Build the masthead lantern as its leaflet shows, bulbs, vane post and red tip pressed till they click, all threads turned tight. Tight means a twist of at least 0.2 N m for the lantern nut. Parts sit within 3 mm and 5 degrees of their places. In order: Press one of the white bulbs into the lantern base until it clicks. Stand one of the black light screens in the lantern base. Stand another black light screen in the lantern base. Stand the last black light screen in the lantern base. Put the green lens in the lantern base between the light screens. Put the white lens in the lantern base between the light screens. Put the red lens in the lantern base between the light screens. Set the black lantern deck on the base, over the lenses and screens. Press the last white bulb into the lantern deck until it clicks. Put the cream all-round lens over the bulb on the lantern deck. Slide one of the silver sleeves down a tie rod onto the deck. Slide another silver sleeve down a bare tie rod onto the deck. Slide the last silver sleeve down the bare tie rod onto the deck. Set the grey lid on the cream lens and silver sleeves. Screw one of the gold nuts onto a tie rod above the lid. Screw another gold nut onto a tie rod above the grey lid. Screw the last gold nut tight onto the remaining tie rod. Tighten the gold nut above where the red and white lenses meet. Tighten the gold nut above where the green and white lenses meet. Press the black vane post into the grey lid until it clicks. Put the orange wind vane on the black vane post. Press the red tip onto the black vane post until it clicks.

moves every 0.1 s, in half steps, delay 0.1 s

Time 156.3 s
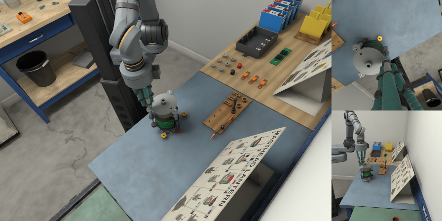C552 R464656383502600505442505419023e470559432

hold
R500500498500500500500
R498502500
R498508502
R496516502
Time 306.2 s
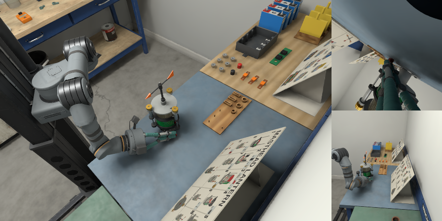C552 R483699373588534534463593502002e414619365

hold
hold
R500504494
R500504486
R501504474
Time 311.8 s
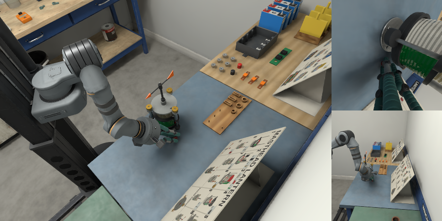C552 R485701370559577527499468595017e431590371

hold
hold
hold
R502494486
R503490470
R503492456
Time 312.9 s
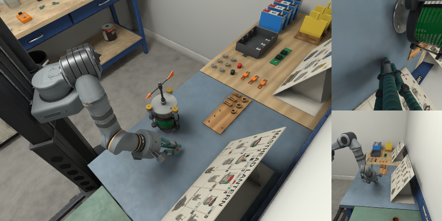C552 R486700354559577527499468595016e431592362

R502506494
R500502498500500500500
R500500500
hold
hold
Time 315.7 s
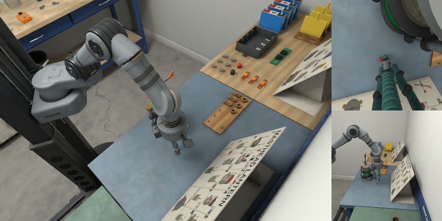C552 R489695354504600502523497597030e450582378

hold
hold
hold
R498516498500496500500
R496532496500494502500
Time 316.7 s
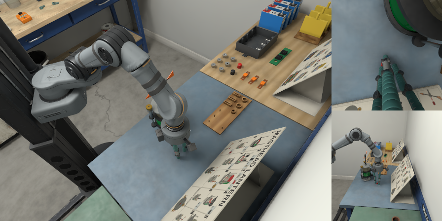C552 R489702353499600500521500598030e455588378

R500498500500500500470
hold
R500500500
hold
hold
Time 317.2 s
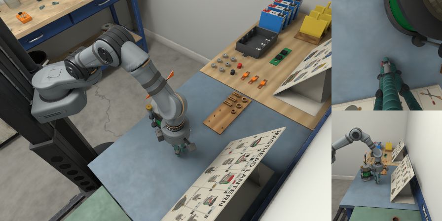C552 R489702353499600500521500598017e455588378

hold
hold
hold
hold
hold
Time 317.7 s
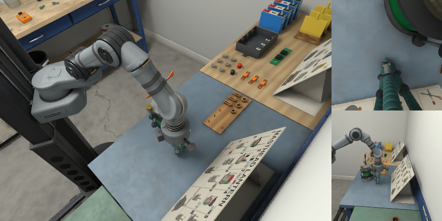C552 R489702353499600500521500598015e455588378

R500484500496486500500
R500464498490470500500
R500448498482452501500
R500440498476436503500
R500434498472428507500
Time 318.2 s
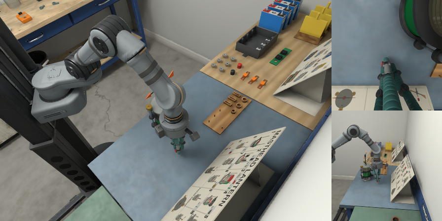C552 R489694353501600491494509599015e452583382

R500434498472426511500
R500434498472426515500
R500434496471428519500
R500434496471430523500
R500434498469432525500
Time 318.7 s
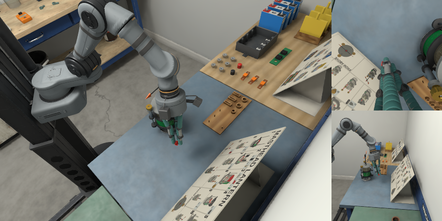C552 R489676352503594466430526566015e445571396

R500434498469434529500
R500434498469434533500
R502434496469436535500
R500434496469438537500
R500434498469440541500
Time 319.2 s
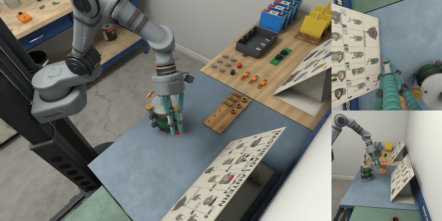C552 R489657351506583444401510504015e439565407

R500434500469444545500
R500434504467446547500
R498434508467448549500
R495438518466450553500
R493442526466452555500
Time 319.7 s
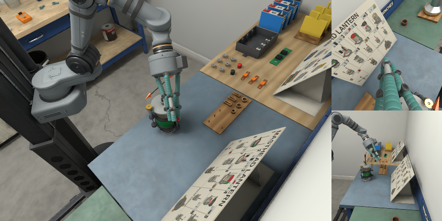C552 R489639352507566425418462458015e433562415

R493450538466456557500
R491460548466460559500
R488470556466462561500
R486480560466466563500
R486488562466470565500
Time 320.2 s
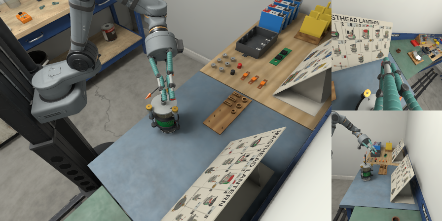C552 R486627364509546412473416453015e430561426

R488494562464472567500
R488498562464476567500
R486500562466480569500
R486500564466484571500
R486500562466486571500
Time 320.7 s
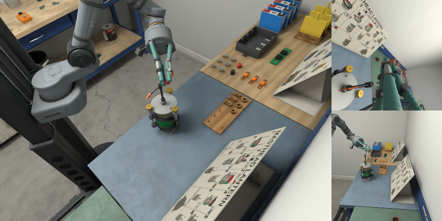C552 R483626381510522403541410483015e436566441

R488506560466490569500
R489514552468494565500
R493520534475498551500
R498520514485498534500
R498512502494500516500
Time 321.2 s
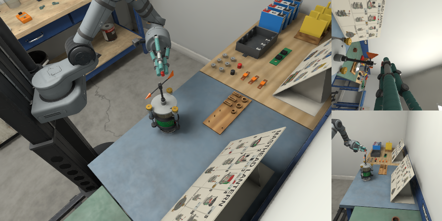C552 R481629394509501400584446507015e445577455

R498504498
hold
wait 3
R500500498
hold
hold
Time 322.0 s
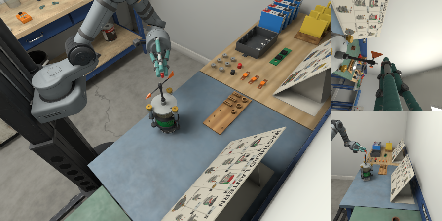C552 R481630394509500400586449508015e446579456

hold
R494500490
R487502478
R485504474
R489508480
R494512490
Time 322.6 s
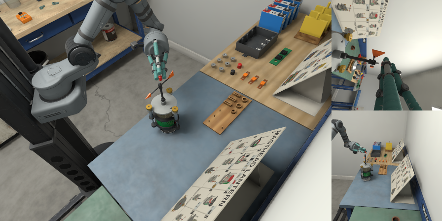C552 R479630390510500400586449508015e446578454

R498512498500500500500
R500512500
R500516498
R502520498
R502524498
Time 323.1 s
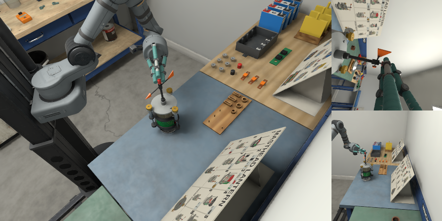C552 R478632389510499401585449509015e448580454

hold
hold
hold
R502510498
R502504498
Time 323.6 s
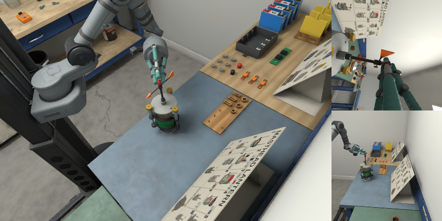C552 R478634389510498401585448510015e449582454

R502500498
R502496498
hold
hold
R500498500
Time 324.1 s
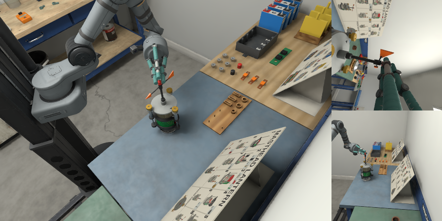C552 R478633389510501400586449508015e448580454

R500500498498500500512
hold
hold
hold
R500498502
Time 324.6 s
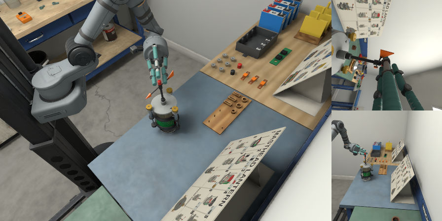C552 R478633389510500400586449508027e448580454

R500482502
R500468500504500498500
R500474500518500499500
R500488500532500499504
R500494500540500497500
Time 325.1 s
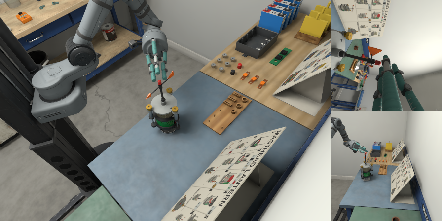C552 R478629389510509401585448503027e443574452

R500496500544502497500
R500496498546504497500
R502496498548504497500
R502494500548502497500
R502494498546504497500
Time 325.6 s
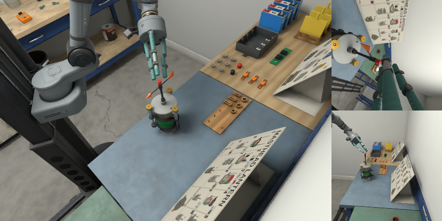C552 R478627389508549413584449479031e426561440

R502496496546506499500
R502498496546506499500
R502500494546504499500
R500500494546506499500
R502500494544506501500
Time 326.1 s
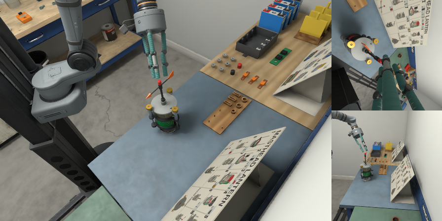C552 R478627388506581442581462455031e417557427

R502502494546506501500
R502502494546508503500
R500502494546508503500
R502504496544508503500
R502506496538506503500
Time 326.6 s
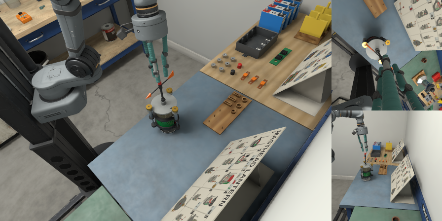C552 R478627387501598481577487438031e419557414

R500506498528504503500
R500504502516502500500
R500502502506502500500
R498500502
hold
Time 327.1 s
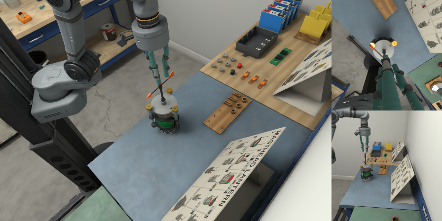C552 R479628387500600499575499434031e423558405

R500500500500500500500
R500504500
R496516502
R492530502500502502500e498504510
R494538502502504502500e502504510
R498540502
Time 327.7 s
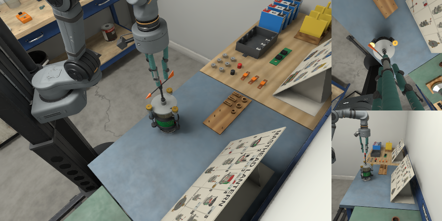C552 R478631387500600499575500434031e423558406

R500534500
R500528500498500500469
R498516500
hold
hold
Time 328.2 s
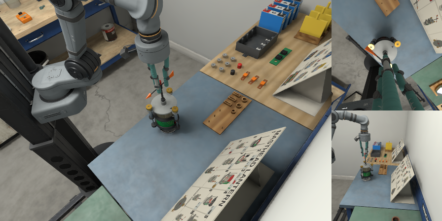C552 R477640387499600500574501433028e423558407

hold
hold
hold
hold
hold
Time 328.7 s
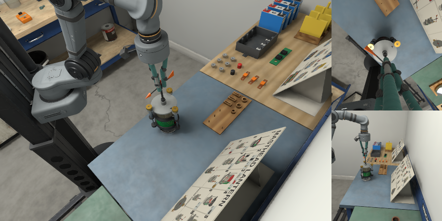C552 R477640387499600499574500433015e423558407

R500500500500506500500
R502500500500512500500
R502500500500510500500
hold
hold
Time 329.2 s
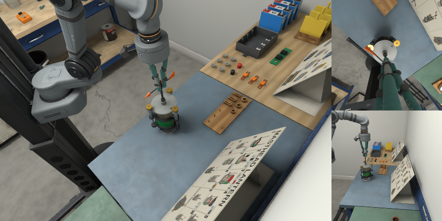C552 R477640387499600500570501429014e424558407

R500500502
R498500502500500500516
hold
hold
hold
